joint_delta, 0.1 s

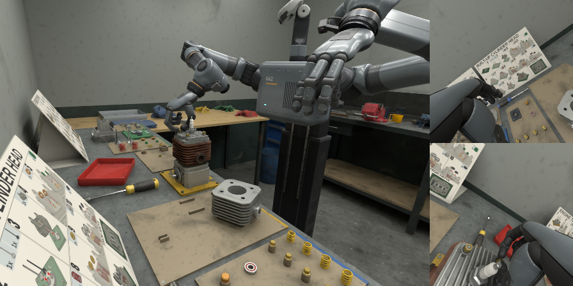R joints 99 60 -96 122 62 -79 109, 570 -83 179, 0 -1 -100, 94 -34 0, 0, tips 17 35 107, 25 57 109, 6 43 74, -13 40 66. L joints 25 103 -4 118 90 -70 36, 539 371 326, 0 0 -100, -100 0 0, 96, tips 17 13 122, 29 -106 123, 6 -107 125, -18 -107 121. Torso joints 670. Base. Camera 976 585 379, -62 -73 -29, -77 64 4

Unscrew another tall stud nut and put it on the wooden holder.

R499506500506496506492501t501502499i500496499m500500497r500500497 L496503504501502502500500t500500500i500500500m500500500r500500500 B500500500
